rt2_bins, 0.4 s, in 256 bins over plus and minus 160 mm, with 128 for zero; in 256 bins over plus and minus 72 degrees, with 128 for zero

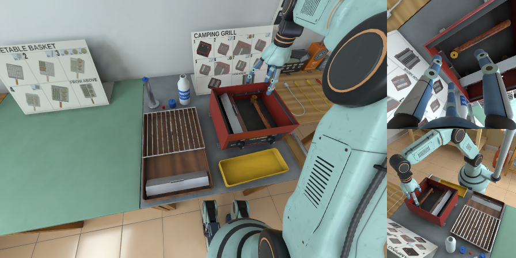R 537 -87 188, -1 -1 -100, -64 77 0, 86, tips 0 -33 158, 51 31 155, -52 30 154. Base. Head 0 57. Camera 47 210 576, 54 0 -84, 0 -100 0

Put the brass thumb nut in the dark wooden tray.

0 128 128 128 128 128 128 0 128 124 126 128 128 128 127 129 127 128 128 128 128 128
